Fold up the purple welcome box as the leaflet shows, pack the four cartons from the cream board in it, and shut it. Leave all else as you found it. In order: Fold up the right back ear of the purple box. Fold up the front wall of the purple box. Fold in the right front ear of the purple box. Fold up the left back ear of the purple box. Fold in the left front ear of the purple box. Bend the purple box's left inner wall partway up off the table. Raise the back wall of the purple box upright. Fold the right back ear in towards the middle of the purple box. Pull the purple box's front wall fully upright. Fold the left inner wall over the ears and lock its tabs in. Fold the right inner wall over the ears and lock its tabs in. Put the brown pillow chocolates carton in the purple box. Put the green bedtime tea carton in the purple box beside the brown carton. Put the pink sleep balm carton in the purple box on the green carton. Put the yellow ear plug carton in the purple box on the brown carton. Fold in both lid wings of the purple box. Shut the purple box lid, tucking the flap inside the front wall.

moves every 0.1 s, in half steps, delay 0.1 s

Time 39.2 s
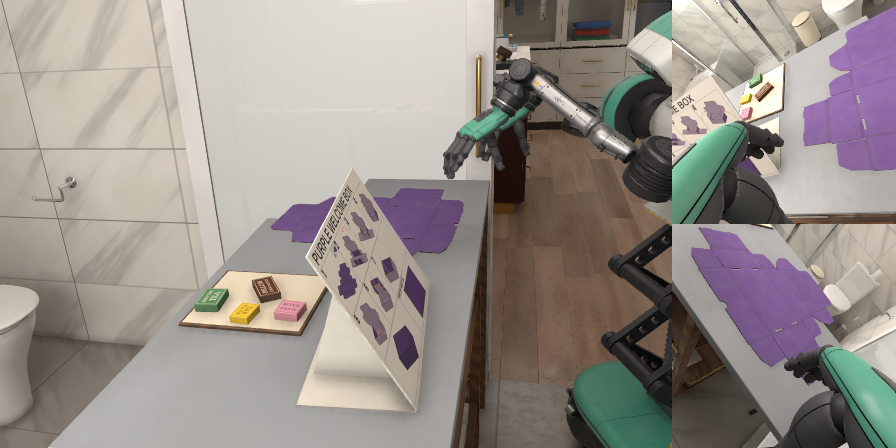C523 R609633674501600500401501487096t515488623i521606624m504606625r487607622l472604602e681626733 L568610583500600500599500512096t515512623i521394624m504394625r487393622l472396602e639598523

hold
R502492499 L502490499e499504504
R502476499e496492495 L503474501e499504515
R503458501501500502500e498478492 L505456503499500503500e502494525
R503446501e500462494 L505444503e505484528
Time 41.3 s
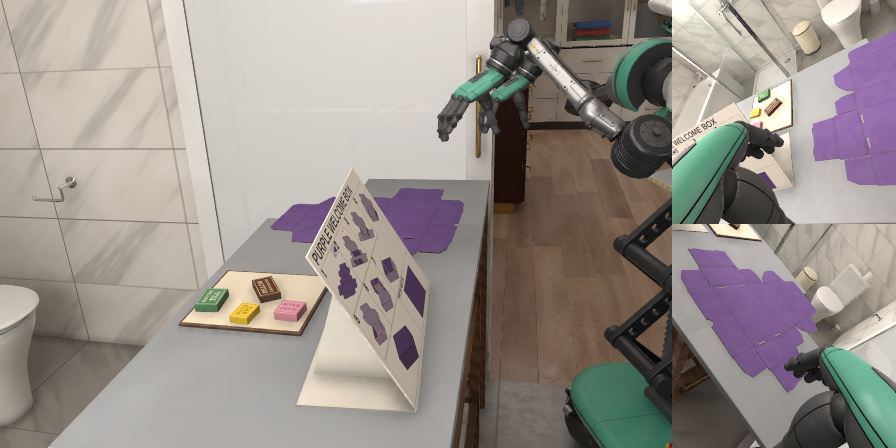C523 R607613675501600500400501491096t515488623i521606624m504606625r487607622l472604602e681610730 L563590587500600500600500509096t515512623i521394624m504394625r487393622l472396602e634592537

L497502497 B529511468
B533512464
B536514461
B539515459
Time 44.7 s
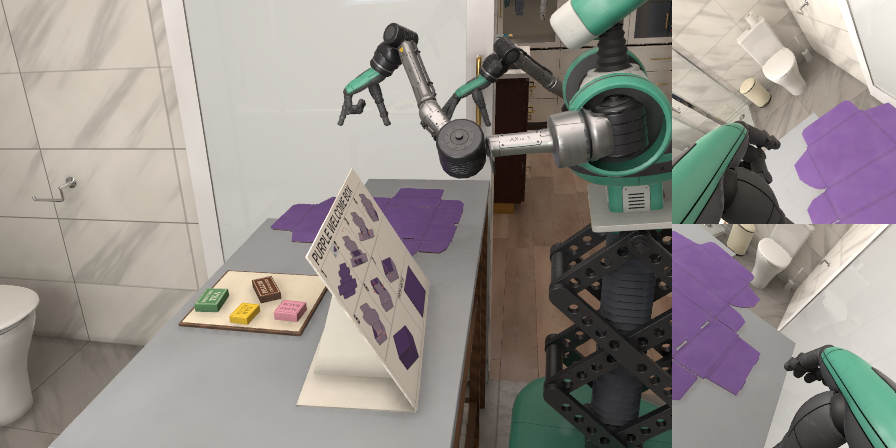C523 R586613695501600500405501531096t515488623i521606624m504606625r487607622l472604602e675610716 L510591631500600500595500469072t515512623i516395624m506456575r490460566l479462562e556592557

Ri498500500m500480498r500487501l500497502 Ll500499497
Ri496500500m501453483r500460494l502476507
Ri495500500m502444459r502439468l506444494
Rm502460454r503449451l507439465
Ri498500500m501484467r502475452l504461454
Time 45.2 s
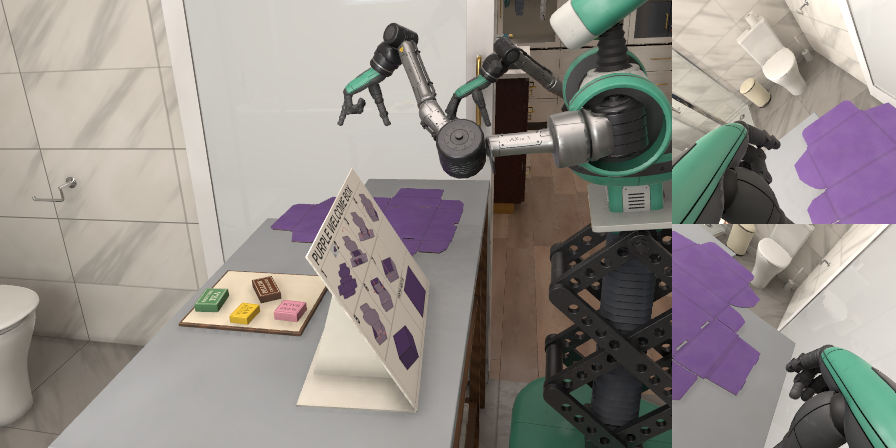C523 R586613695501600500405501531073t515488623i516605624m505547589r489545593l477549597e675610716 L510591631500600500595500469072t515512623i516394624m506456574r490460566l478461560e556592557

Rm501497486r501495473l502490464
Rl500500488
R500500500t500501500i500499500l501501495 Lt500499500i500501500
R478514497500490500500t500506501i500493501 L503512497500512500500t500494502i500506502
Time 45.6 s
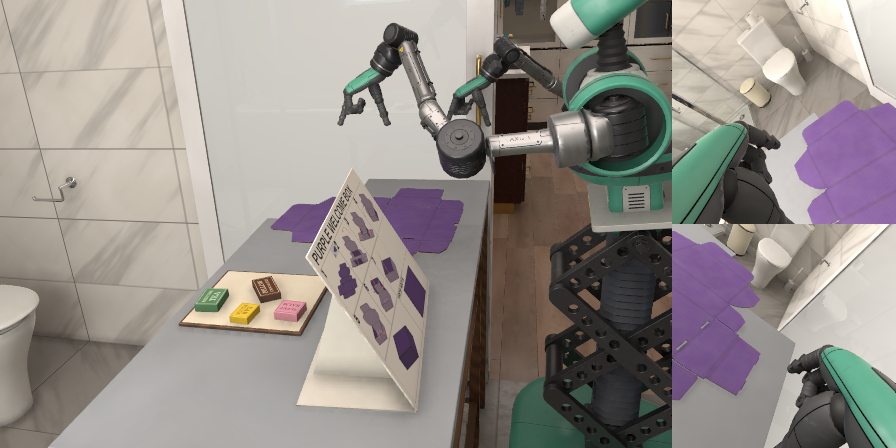C523 R586613695501600500405501531072t515488623i516605624m506544575r490540566l478538562e675610716 L510591631500600500595500469072t515512623i516395624m506456574r490460566l478461560e556592557

R446532495501476502500t500512501i500489501 L506530494498528501500t500489501i500509501
R424544491499468504500t500514501i499486498 L505540490498536501500t500492501i500509501
R419548491499464504500t500513496i500486492l500500499e461504504 L505542490498538501500
R419548491499464504500t500512489i500486484e448532494 L508542491497540499500t500499500
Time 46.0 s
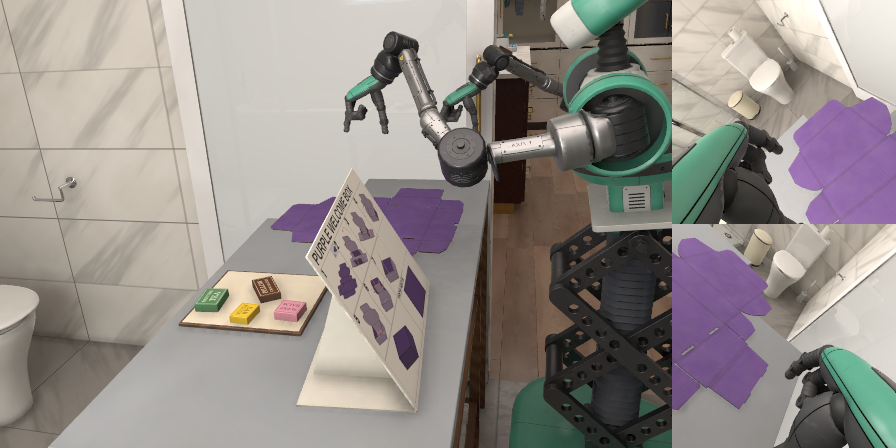C523 R575620694500600499401500514051t515501624i515590624m506544575r490540566l479539560e671607718 L511597630500600499587500451057t515502625i516405625m506456574r490460566l478461560e556598551

R419548491499464504500t501512483i501490485e439546486 L508542491497540499500t500491501i500508501m500500498r500500499l501500499
R420548492500466506500t500508487i500497492e437548481 L508540491498540501500t499500500i500501500m501500500r500499500l501500500
R420550492500466506500t500505492i500498497 L508542491498540501500t500500499m500500501r500499500
R419550491499466504500t499502500i500498500m500500499 L507542489497540499500t500503499i499496499m500500501r500500501
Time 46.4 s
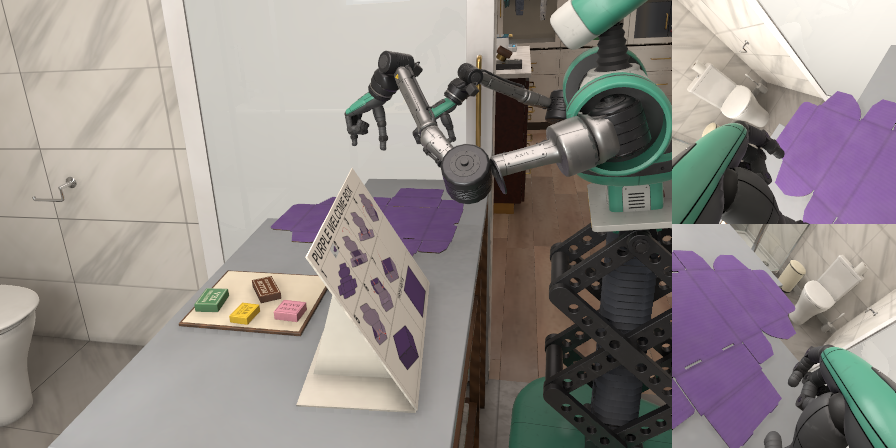C523 R556632693498600498401497486031t516516608i516579608m506544575r490540566l479539560e657616715 L513607628498600497566499425053t515500625i516408626m507456574r490459566l479461560e557605545

R421550490499464504500t500499500i500500499 L507542489497538499500
R421550490500464506500t500500499i500500499 L507542489498538501500
R421548490500466506500 L508540491498540501500
R421548490499466504500t500501499 L508542491497540499500
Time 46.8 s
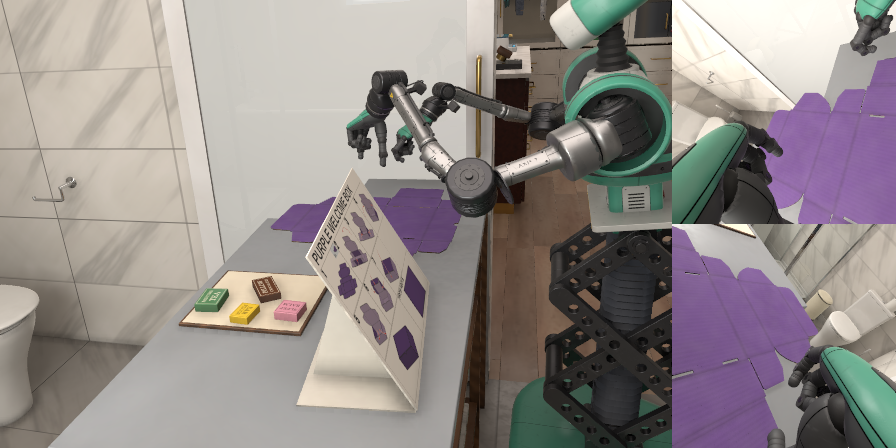C523 R541641691496600497407495464030t516516607i516578607m506544574r490540566l479539560e642622708 L514615626497600496545498411054t515501624i515406625m506456574r490460566l479461560e559609541

R422550492499464504500 L507542489497538499500
R422550492500466506500 L507542489498538501500
R424550491500468506500 L508540491498538501500
R442550489499474504500 L508540491498540501500
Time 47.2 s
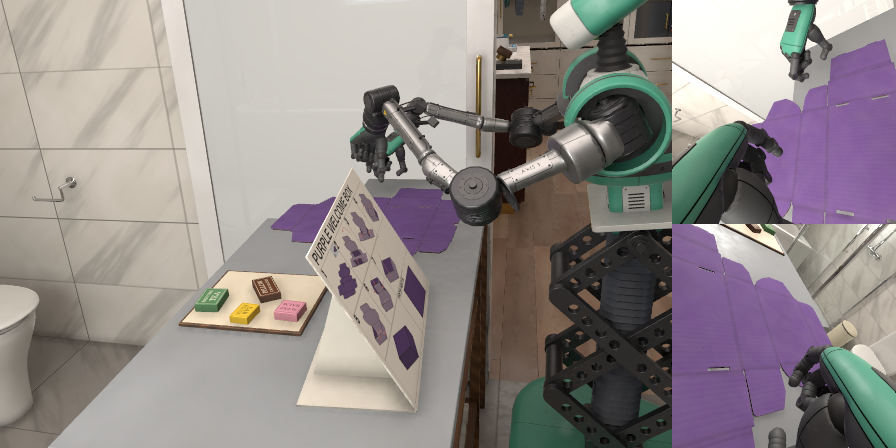C523 R523653689494600494420492441029t516516607i516577607m506544574r490540566l479539560e625621700 L515625624496600496515496401055t515501624i515406625m506456574r490460566l479461560e560613539

R465554490501484502500 L507540489498540501500
R484540495 L507542489497538499500
R495518497501498502500 L510542491497538499500
L510540491498540501500
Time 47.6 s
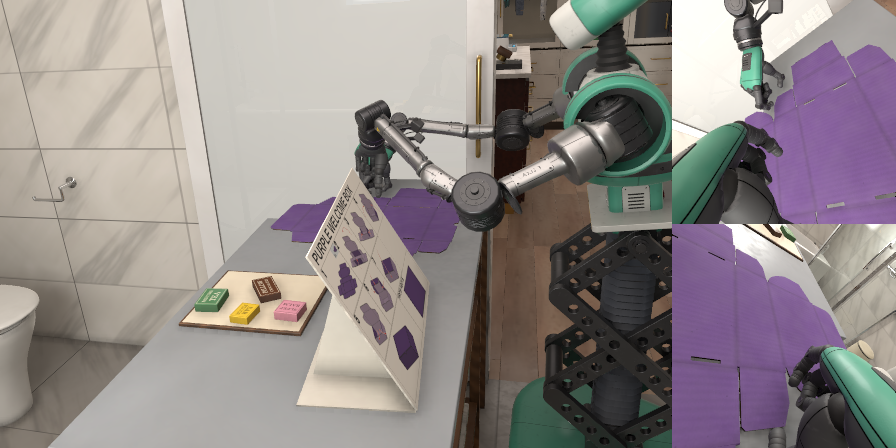C523 R518661688494600494425492435029t516516607i516577607m506544574r490540566l479539560e619621695 L516632622494600496490495401055t515501624i515406625m506456574r490460566l479461560e561615540

L507540489498540501500
L505544490498538501500
L508550491498538501500
L506556492498530501500
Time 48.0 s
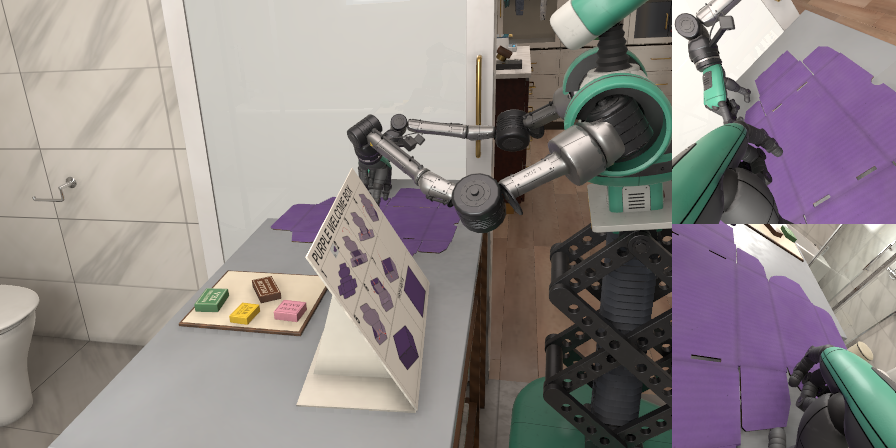C523 R518661688493600494425491435029t516516607i516577607m506544574r490540566l479539560e619621695 L518642620493600496462494408055t515501624i515406625m506456574r490460566l479461560e562616541

L504560494498518501500
L501544497
L500520500
L500502500500500500500
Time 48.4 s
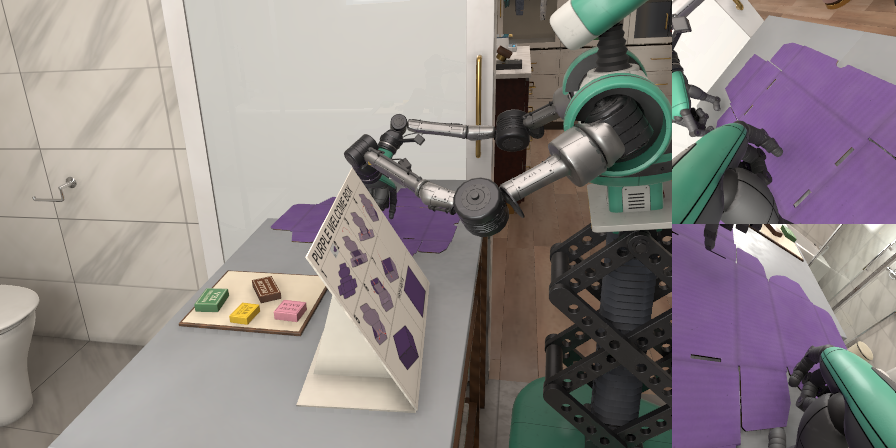C523 R518661688493600494425491435029t516516607i516577607m506544574r490540566l479539560e619621695 L518652619492600496452493413055t515501624i515406625m506456574r490460566l479461560e563619542

hold
L500498500
R501508504 L500512500
R502520506 L499530498
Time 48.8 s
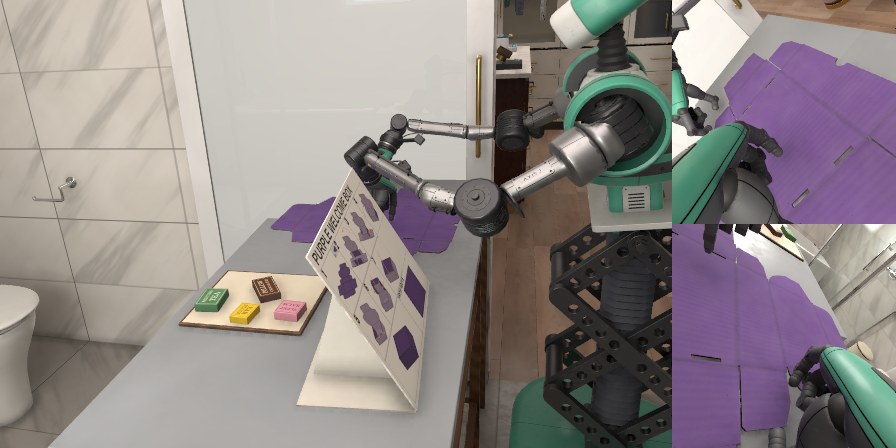C523 R518662689493600494425491435029t516516607i516577607m506544574r490540566l479539560e619621695 L518654619492600496451493413055t515501624i515406625m506456574r490460566l479461560e563619542

R501526504 L499536498
R500522500 L499526498
R498512494 L500520500
R496512489 L500520500
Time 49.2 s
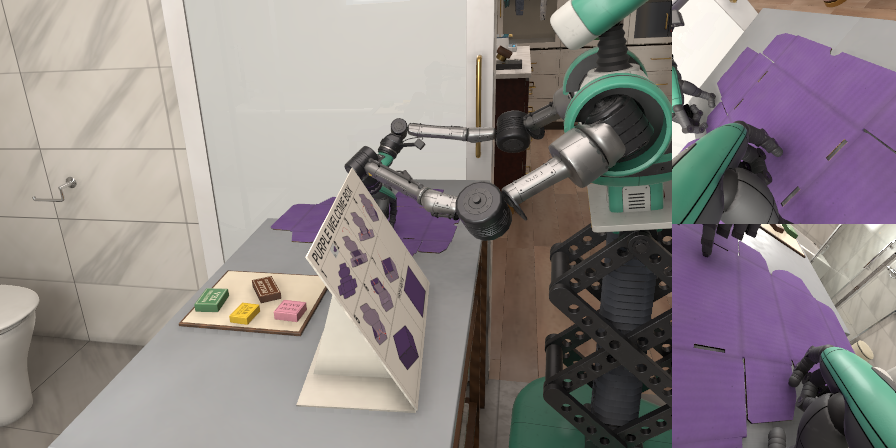C523 R518665689493600494425491435029t515516607i516577607m506544574r490540566l479539560e619622694 L518658619492600497451494413054t515501624i514406625m506456574r490460566l479461560e564620542

R493512484 L499524498
R492512482
R493512485t502500500 L497522499i502498501
hold
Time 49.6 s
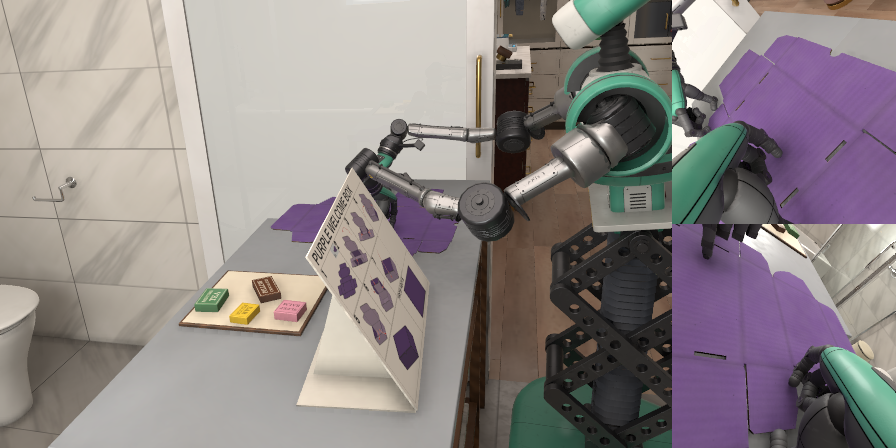C523 R518665687493600495425492435030t514515607i516577607m506544574r490540566l479539560e618622693 L519658619493600499451496413054t515501624i514408625m506456574r490460566l479461560e565621542

Rt504501499
Li502496500
hold
R494506489t505502499 L497526499
R494496489 L497528499i502495499
R494486489 L499530498
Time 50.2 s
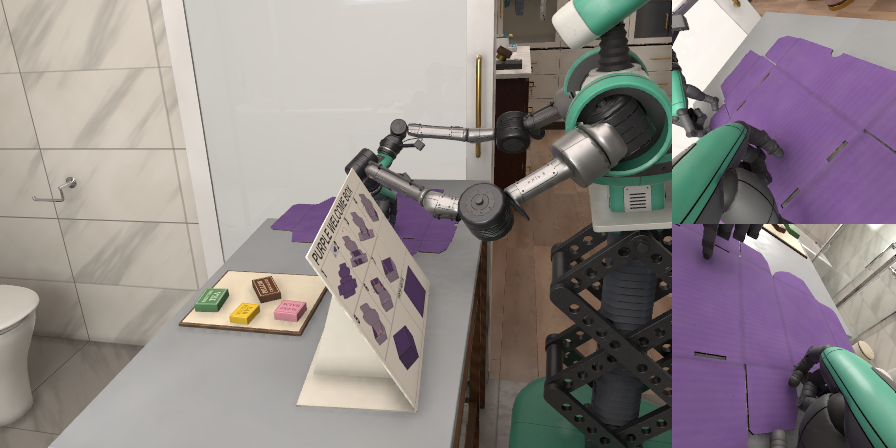C523 R518664687494600495425492434030t514515607i516577607m506544574r490540566l479539560e618622693 L518658619493600500451497413054t515501624i515408626m506456574r490460566l479461560e565621542

R494480487t506503499
R493478485t506503498 Li501494500
R493478484
R492476482t507504498
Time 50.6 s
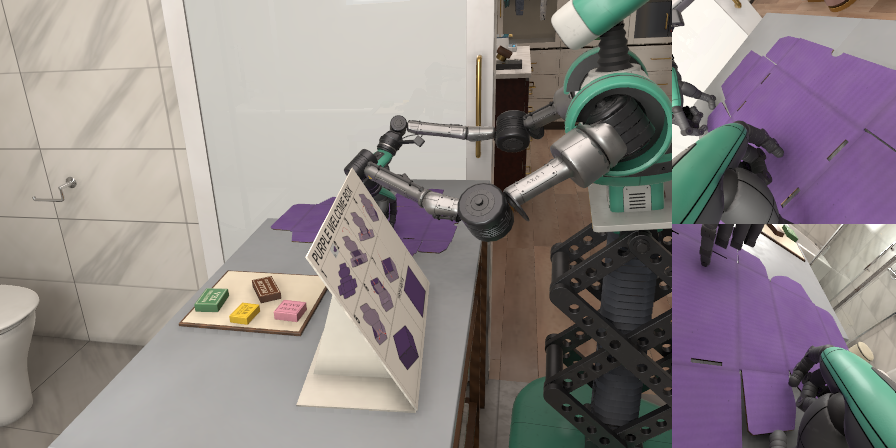C523 R518660686493600495425491434030t514515608i516577607m506544574r490540566l479539560e618621694 L518658619493600501451497413054t515501624i515408626m506456574r490460566l479461560e565621542

R490474476t507504498 Li501493499
R488472468t507504498
R484470459t506503498
R481476449 Li501492498
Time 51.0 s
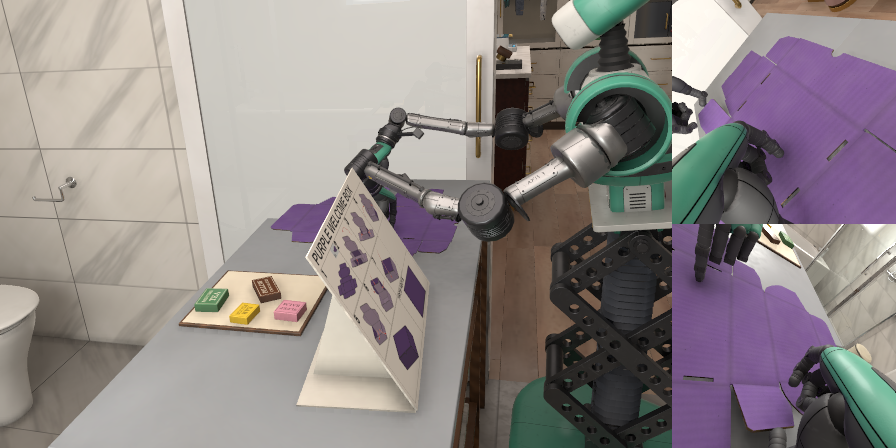C523 R516653683493600494425491434028t516518606i516577607m506544574r490540566l479539560e616619694 L518658619493600501451497413054t515501624i515407626m506456574r490460566l479461560e565621542

R480486445
R480498445t503499500
R481506449t502497501
R482514451t501496501 Li502495500
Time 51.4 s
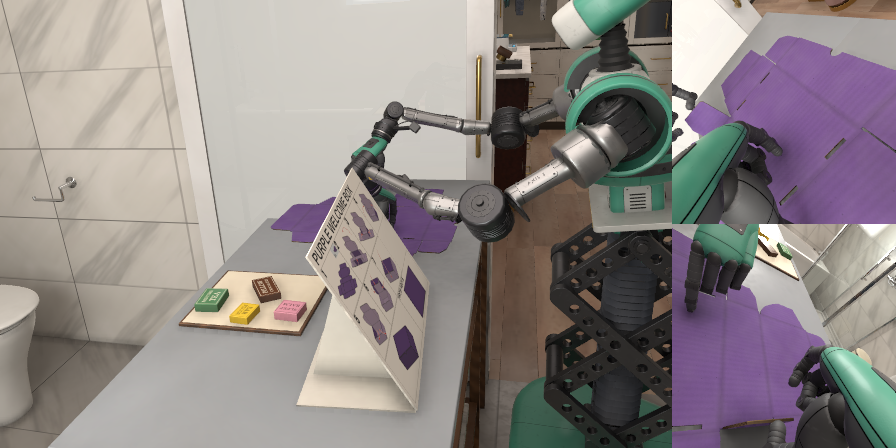C523 R513649672493600494425491434025t519521605i516577607m506544574r490540566l479539560e612619690 L518659618493600501452497413055t515501624i515404625m506456574r490460566l479461560e565621542

R483520453t500495501
R482524457
R484534463t498497500
R486542469t498498500
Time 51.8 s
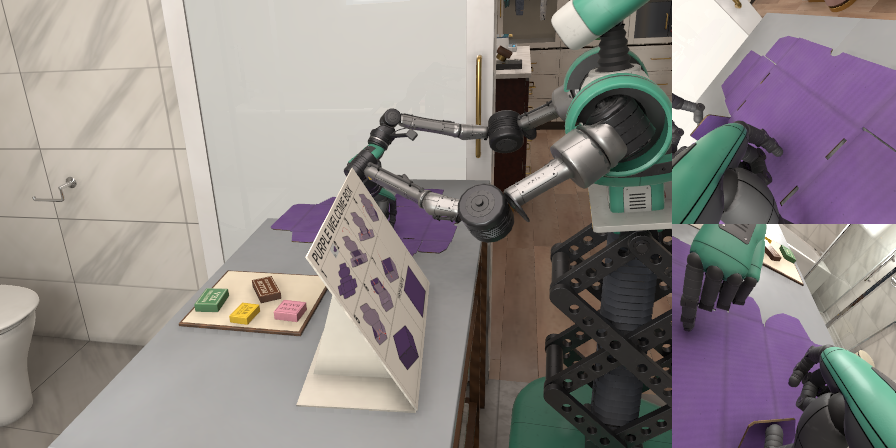C523 R510653663493600494425491435029t520516607i516577607m506544574r490540566l479539560e610620686 L518659619493600501451497413055t515501624i515406625m506456574r490460566l479461560e565621542

R490544476t497499500
R491540486
R494532494t498499499 Li502495499
R497506503t498500499
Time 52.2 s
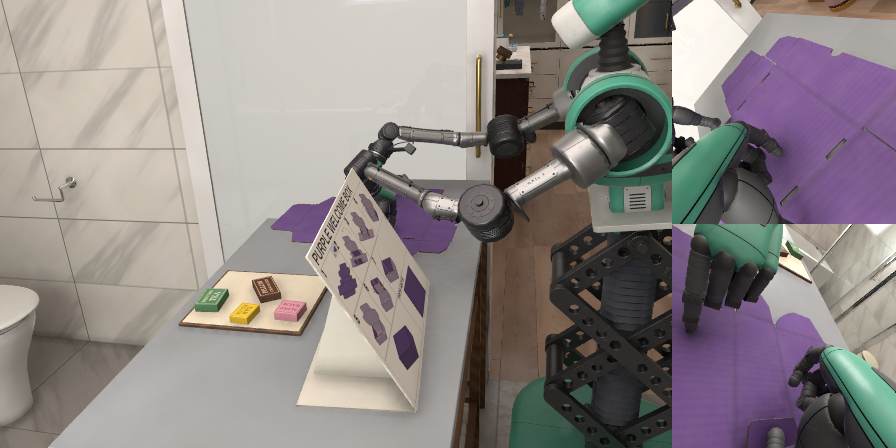C523 R508661658493600494425491435030t517516607i516577607m506544574r490540566l479539560e610623682 L518659619493600501451497413055t515501624i515406625m506456574r490460566l479461560e565621542

R502476514
R504458526 Li502495500
R509456535
R510464543
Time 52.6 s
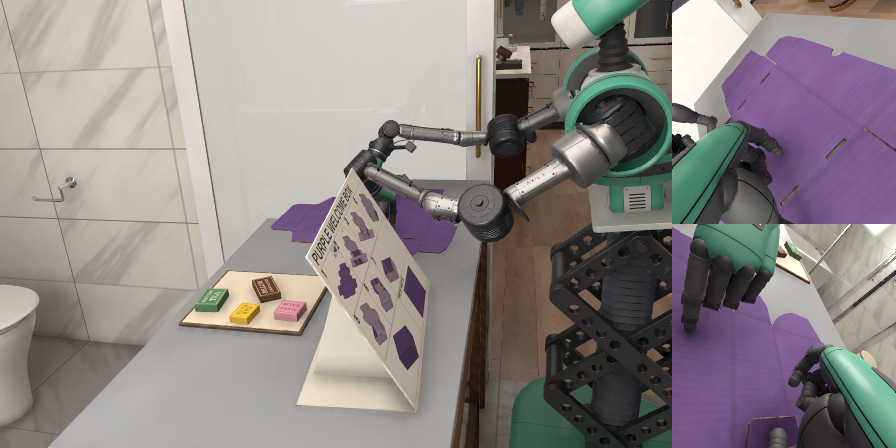C523 R509655661493600494425491435029t515516607i516577607m506544574r490540566l479539560e611621686 L518659619493600501451497413055t515501624i515406625m506456574r490460566l479461560e565621542

R511474547t501500500
R510488545
R510496539
R507500527 Li501495499
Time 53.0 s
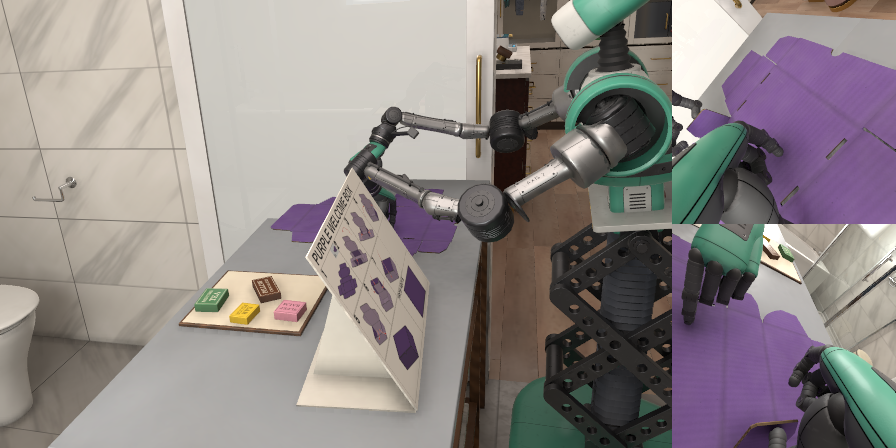C523 R512650670493600494425491435029t516516607i516577607m506544574r490540566l479539560e613620690 L518659619493600501451497413054t515501624i515406626m506456574r490460566l479461560e565621542

hold
hold
hold
hold
Li501495500
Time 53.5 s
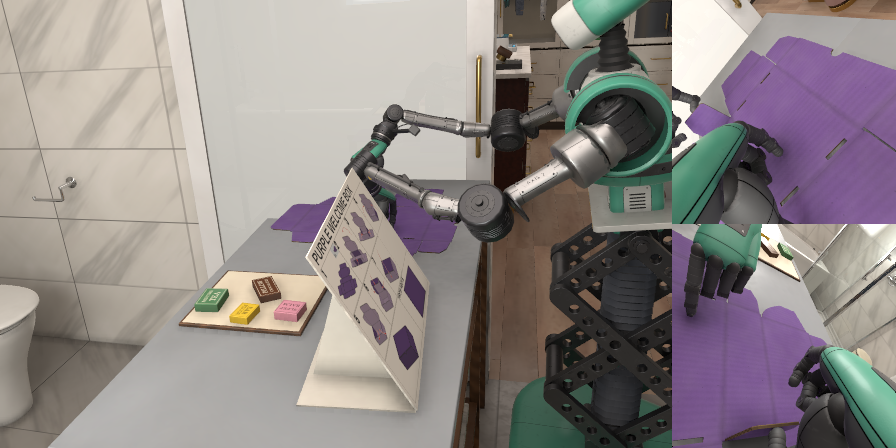C523 R513650672493600494425491435029t516516607i516577607m506544574r490540566l479539560e613620690 L518659619493600501451497413054t515501624i515406626m506456574r490460566l479461560e565621542

R497504503
R495506504
R493506504
R495504504
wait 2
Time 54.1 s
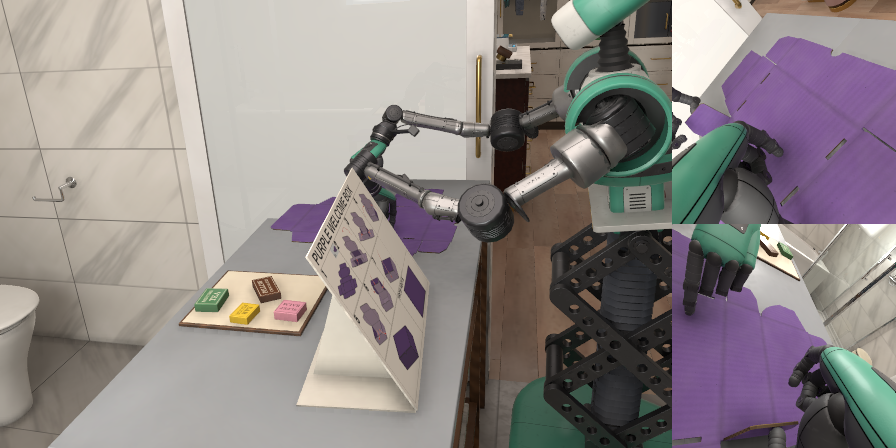C523 R512650672493600494425491435029t516516607i516577607m506544574r490540566l479539560e613619690 L518659619493600501451497413054t515501624i515406626m506456574r490460566l479461560e565621542

R501492516
R506478525e506486519 Li502494499
R510454518500504500500
R516442499498508501500
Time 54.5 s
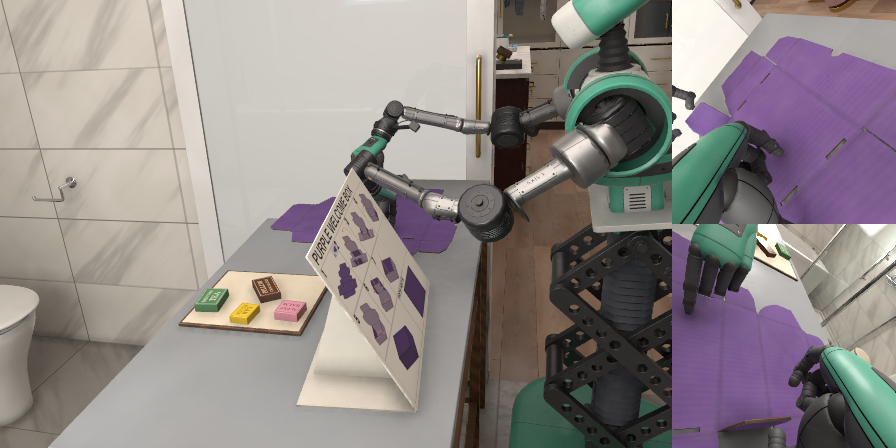C523 R514645675493600494424491435029t516516607i516577607m506544574r490540566l479539560e614617693 L518659619493600501451497413054t515501624i515406626m506456574r490460566l479461560e565621542

R534458481496520501500 Li501494499
R554488466494530500500
R567506459494536500500
R569508459492538501500
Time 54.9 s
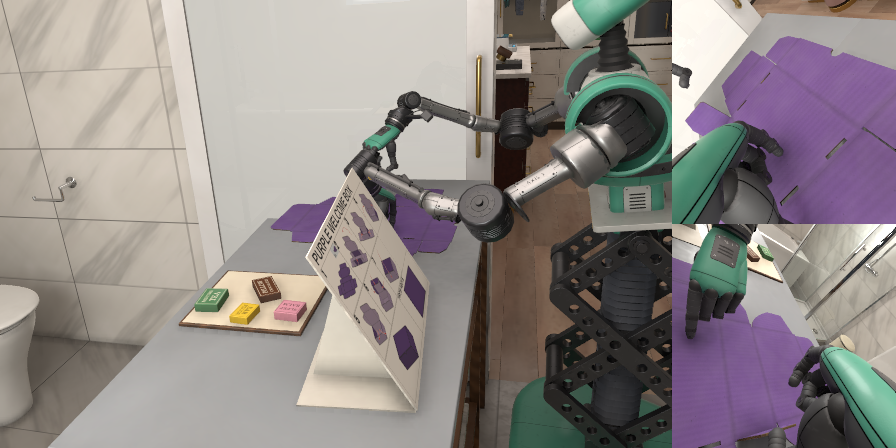C523 R526640667490599493412488455029t516516607i516577607m506544574r490540566l479539560e626623699 L518659619493600501451497413055t515501624i515406626m506456574r490460566l479461560e565621542

R566508457492538501500
R565508456492536501500
R565508456492536501500
R565510456492536501500 Li501494498
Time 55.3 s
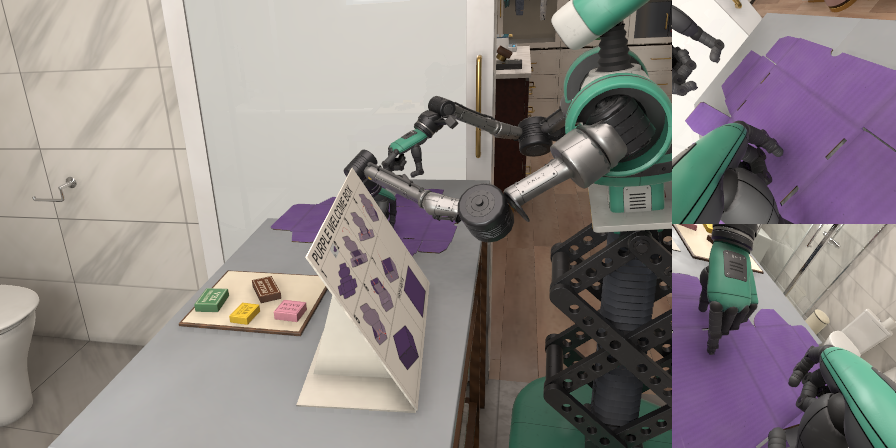C523 R539641658487599491404485477029t516516607i516577607m506544574r490540566l479539560e639630701 L518659619493600501451497413055t515501624i515406626m506456574r490460566l479461560e565621542

R564514450492536501500
R559520443494536500500
R552530433494536500500
R543536425494534500500 Li501495500
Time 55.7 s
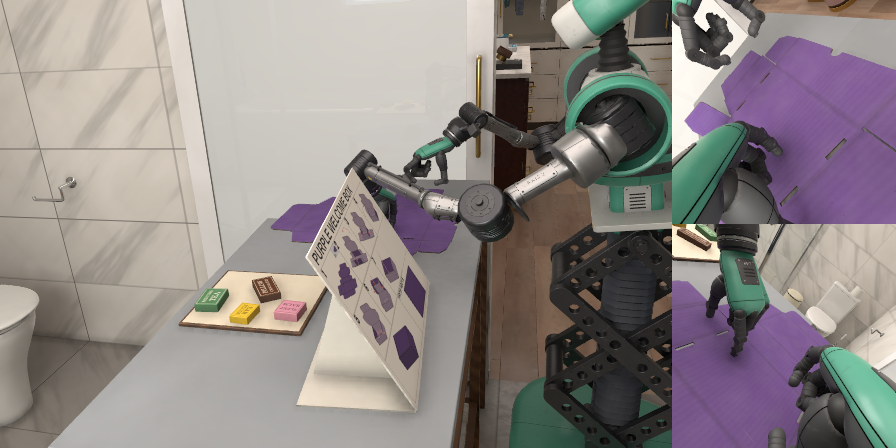C523 R553646644482598490402483507029t516516607i516577607m506544574r490540566l479539560e646637697 L518659619493600501451497413055t515501624i515405624m506456574r490460566l479461560e565621542

R533540422494530500500
R527542422494528502500
R523546423496526501500
R521548430496524501500
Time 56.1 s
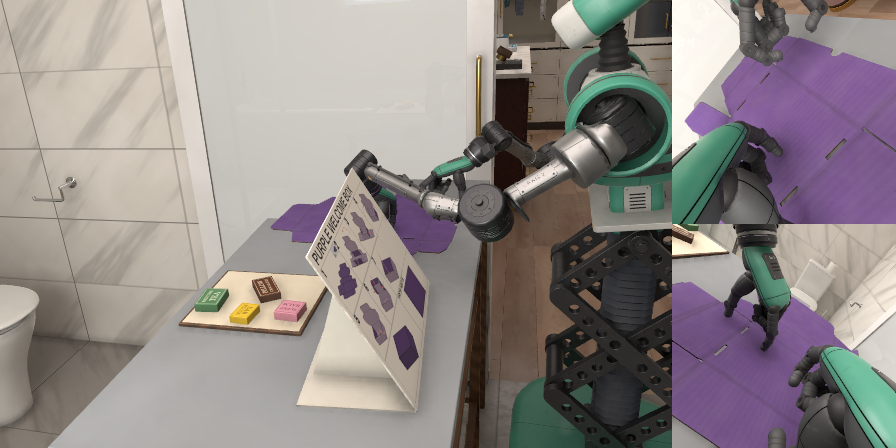C523 R560655627479597490405482527029t516516607i516577607m506544574r490540566l479539560e647647683 L518659619493600501451497413055t515501624i515406625m506456574r490460566l479461560e565621542

R510552455497516499500 Li502495500
R500552481
R495540497 L501528502
R495528504500500500500 Li502495500
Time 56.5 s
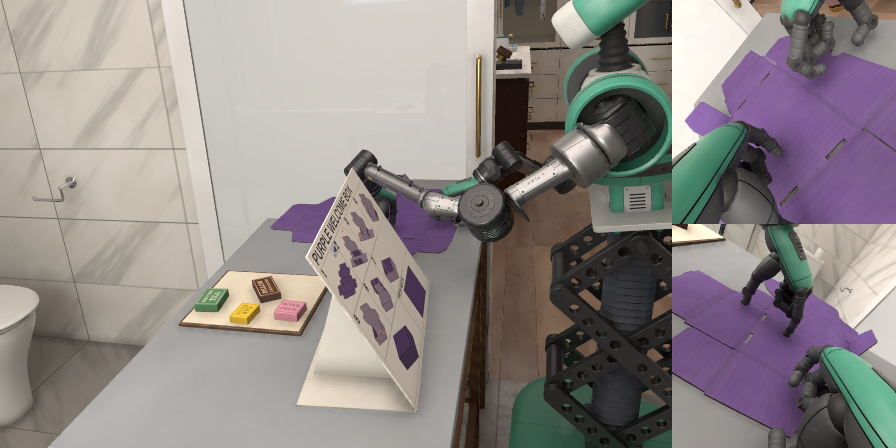C523 R561663622479597491407483532029t516516607i516577607m506544574r490540566l479539560e649650678 L518659619493600501451497413055t515501624i515406625m506456574r490460566l479461560e565621542

R491514505
R485506507
R476506510e487496504
R472506511e485494505
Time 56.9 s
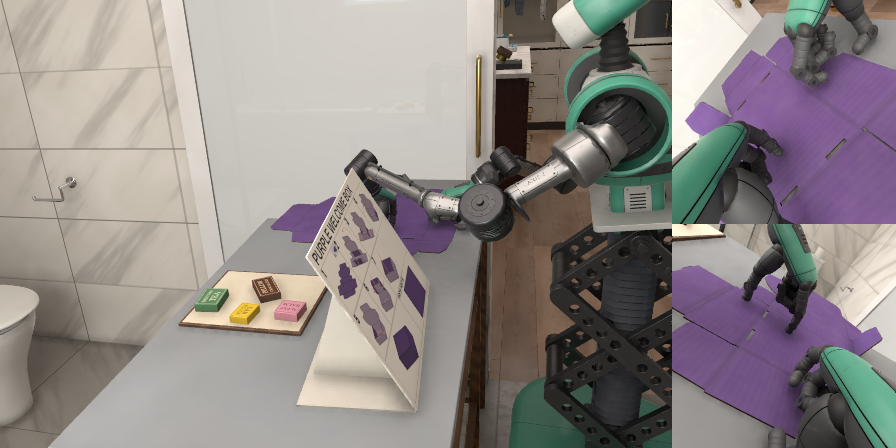C523 R558664623479597491407483532031t516515607i516577607m506544574r490540566l479539560e648650678 L518659619493600501452497413055t515501624i515406625m506456574r490460566l479461560e565621542

R478506509
hold
Rt500504499
Rt500505499
R484506509t500506498
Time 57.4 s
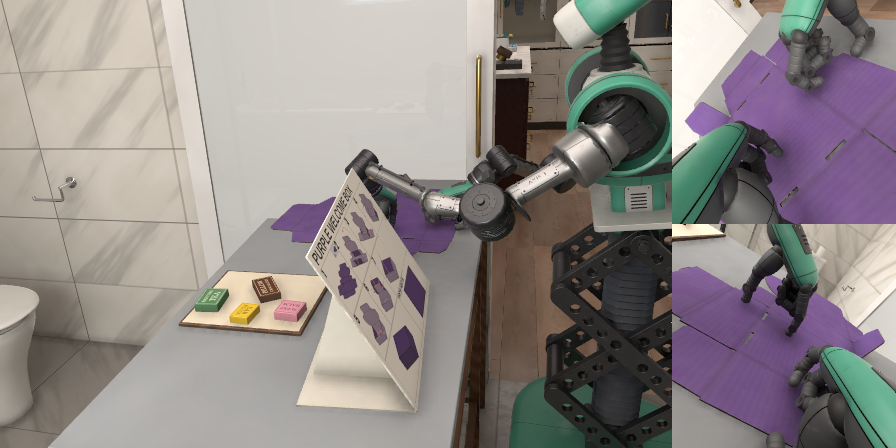C523 R558664623479597491407483532033t516513608i516577607m506544574r490540566l479539560e647649678 L519659619493600501452497412054t515501624i514406625m506456574r490460566l479461560e565621542

R484500509
R484490509t500507498
R485482507 Li504496500
R485476507t500507497
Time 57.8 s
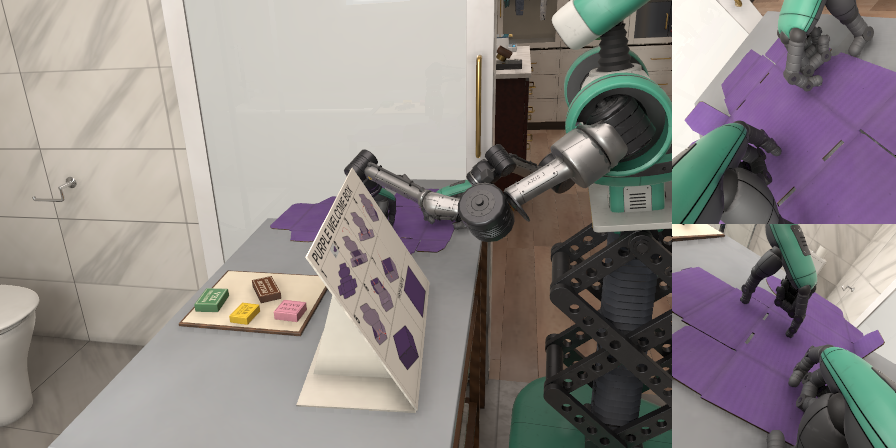C523 R556662624479597491407483532029t516517607i516577607m506544574r490540566l479539560e646649678 L518659619493600501452497412059t515501624i512398624m506456574r490460566l479461560e565621542

R487472504 Li506502501
R489470504t500499500 Li507506502
R485468505t500497501 Li507508503
R480468509t500496501 Li507510503
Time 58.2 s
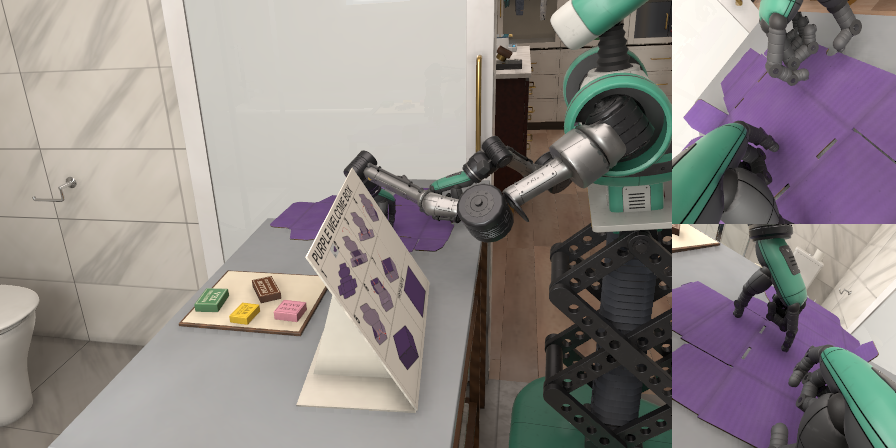C523 R554656625479597491407483532027t516519606i516577607m506544574r490540566l479539560e642648677 L518659619493600501452497412059t515501624i513397623m506456574r490460566l479461560e565621542

R474470511 Li507511503
R471474509 Li507512503
R470478510 Li507513503
R475486508 Li508514503
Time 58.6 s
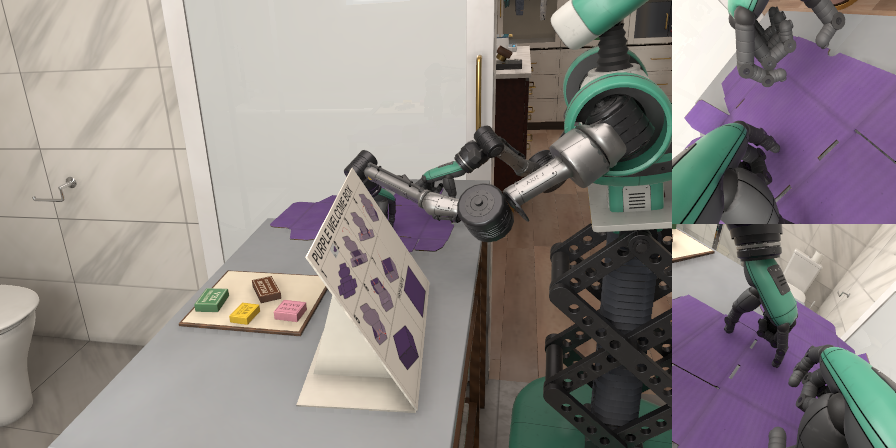C523 R548650627479597491407483532029t516517607i516577607m506544574r490540566l479539560e637647676 L518659620493600501452497412058t515501624i513399624m506456574r490460566l479461560e565621542

R498500501 Li508516503
R525512492e518504509 Li508517503
R548522485 Li507518503
R557526481 Li507519503
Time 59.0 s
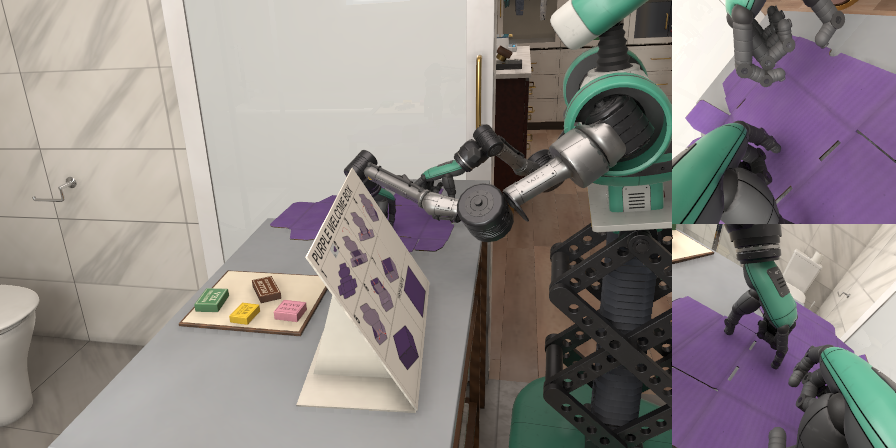C523 R554653625478597491407482532029t516517607i516577607m506544574r490540566l479539560e639647677 L518659620493600501453498412057t515501624i514400624m506456574r490460566l479461560e565621542

R553536481 Li507519503
R543542484 Li507520503
R524530490 Li506520502
Li505519502
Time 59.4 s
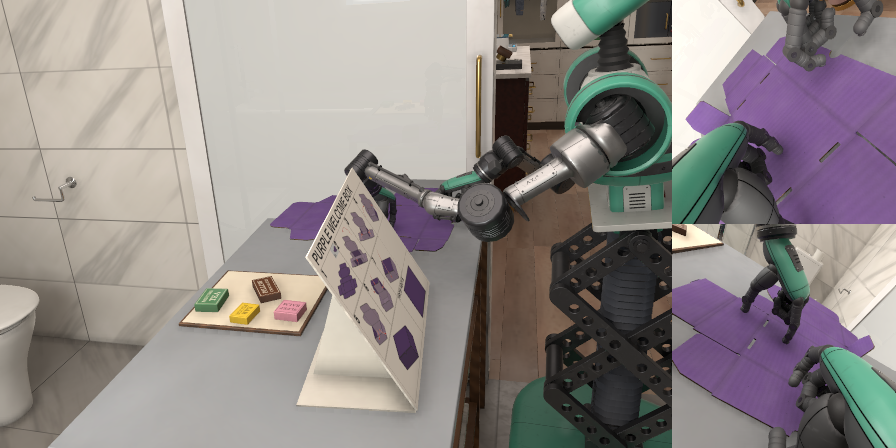C523 R562659622478597491407482532029t516517607i516577607m506544574r490540566l479539560e648650678 L518659620493600501452498412055t515501624i517405626m506456574r490460566l479461560e565621542

Li504518501
hold
hold
Li503511501
Li502510501
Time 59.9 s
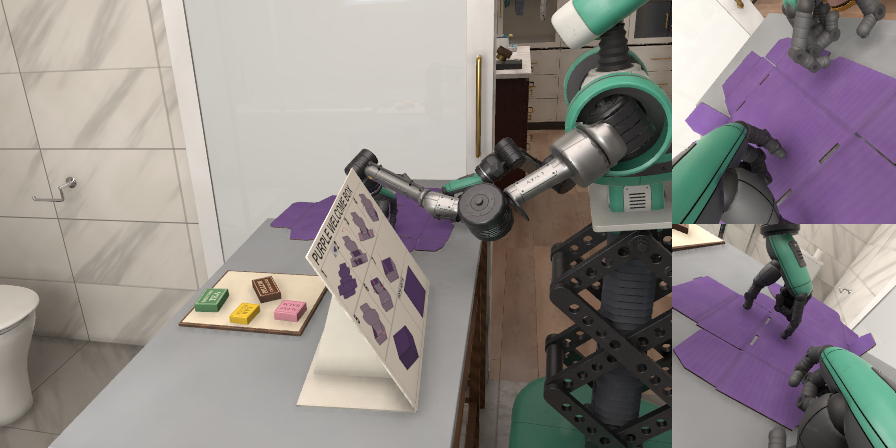C523 R562659622479597491407482532029t516517607i516577607m506544574r490540566l479539560e648650678 L519658620493600501452498412052t515501624i518411626m506456574r490460566l479461560e565621542

R495500497 Li502509501
Li502508501
Li501507501
Li501506501
Li501506501
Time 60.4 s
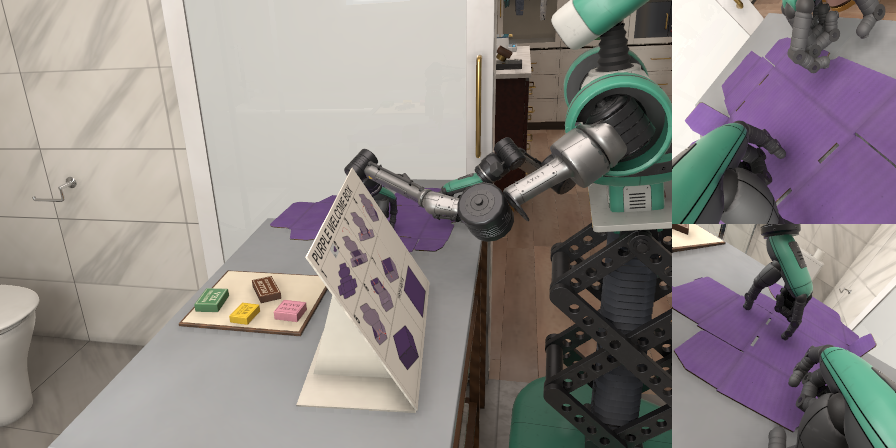C523 R562659622479597491407482532029t516517607i516577607m506544574r490540566l479539560e647650677 L519658620493600501452498413053t515501624i517410626m506456574r490460566l479461560e565621542

R494510502 Li501505501
R487524506500504500500 Li501504501
R484530507 Li500504501
R487526504 Li500503501
R491518505
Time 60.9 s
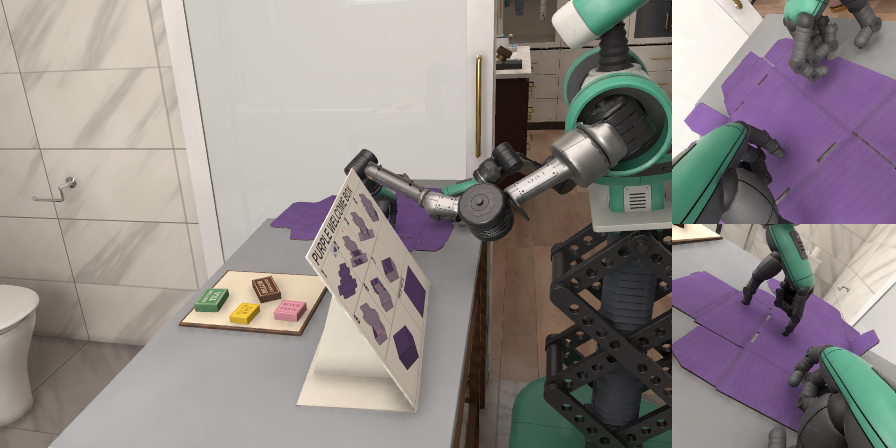C523 R560663622478597491408482534029t516517607i516577607m506544574r490540566l479539560e648650677 L519658619493600501451498413053t515501624i516409626m506456574r490460566l479461560e565621542

R489510504 Li500502500
R482504508
R474504511 Li501501500
R476504510e485496505
